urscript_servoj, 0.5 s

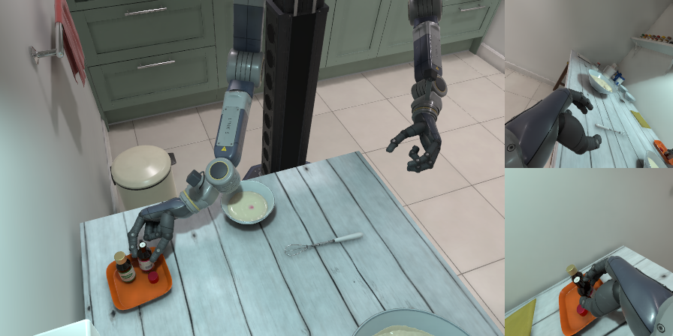R joints 40 13 -12 53 -78 -44 172, 448 -587 56, 70 -52 -48, -60 -80 0, 22, tips 14 27 124, 24 63 125, 8 65 125, -10 43 56, -22 42 51. L joints -76 -26 45 86 -38 14 133, 438 38 134, 20 -93 -31, -98 -21 -1, 50, tips 15 -14 124, 24 -79 125, 6 -79 125, -10 -40 66, -21 -39 60. Torso joints 681. Camera 946 -524 786, -65 23 -72, 33 94 0
servoj([0.6896, 0.2337, -0.2024, 0.9329, -1.3626, -0.7670, 3.0090]) # right
rq_move(196) # right
set_thumb([0.014, 0.027, 0.124]) # right
set_index([0.024, 0.063, 0.125]) # right
set_middle([0.008, 0.065, 0.125]) # right
set_ring([-0.010, 0.043, 0.056]) # right
set_little([-0.022, 0.042, 0.051]) # right
servoj([-1.3302, -0.4555, 0.7795, 1.5028, -0.6706, 0.2476, 2.3161]) # left
rq_move(122) # left
set_thumb([0.015, -0.014, 0.124]) # left
set_index([0.024, -0.079, 0.125]) # left
set_middle([0.006, -0.079, 0.125]) # left
set_ring([-0.010, -0.040, 0.066]) # left
set_little([-0.021, -0.039, 0.060]) # left
set_torso([0.681])

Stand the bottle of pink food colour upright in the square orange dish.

servoj([0.4641, 0.2314, 0.1219, 0.9198, -1.4707, -0.7164, 3.0168]) # right
rq_move(235) # right
set_thumb([0.020, 0.059, 0.111]) # right
set_index([0.021, 0.046, 0.120]) # right
set_middle([0.006, 0.051, 0.119]) # right
set_ring([-0.011, 0.043, 0.056]) # right
set_little([-0.021, 0.041, 0.052]) # right
servoj([-1.3312, -0.4561, 0.7798, 1.5039, -0.6706, 0.2469, 2.3171]) # left
